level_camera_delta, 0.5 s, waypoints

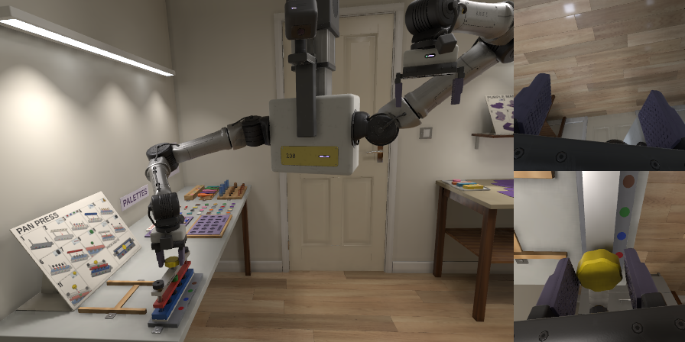R -280 420 801, 0 100 0, 99 0 11, 50. L 365 -14 631, 0 100 0, -90 0 44, 94. Base. Camera 1333, -1 19 98, 100 5 0

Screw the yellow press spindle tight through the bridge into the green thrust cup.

R499500500500500500484 B500500500
